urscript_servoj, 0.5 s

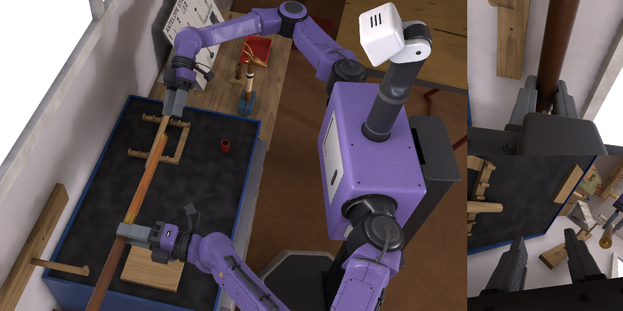R joints 91 67 91 97 120 67 147, 554 -192 187, 18 81 -55, -57 54 62, 46. L joints 100 69 70 122 -27 49 4, 624 222 231, 98 -21 -1, 2 1 100, 23. Torso joints 834. Base. Camera 428 750 1237, -4 -60 -80, -100 -1 6
servoj([1.5921, 1.1681, 1.5805, 1.6843, 2.0903, 1.1712, 2.5710]) # right
rq_move(130) # right
servoj([1.7404, 1.2106, 1.2195, 2.1352, -0.4751, 0.8498, 0.0677]) # left
rq_move(194) # left
set_torso([0.834])
set_base([0.000, 0.000, 0.0000])

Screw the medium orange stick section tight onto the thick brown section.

servoj([1.9261, 0.8096, 1.1763, 1.4855, 1.2833, 1.7239, 2.2050]) # right
servoj([1.7457, 1.2542, 1.2148, 2.1146, -0.4766, 0.7881, 0.0888]) # left
rq_move(254) # left
set_base([0.000, 0.000, 0.0003])
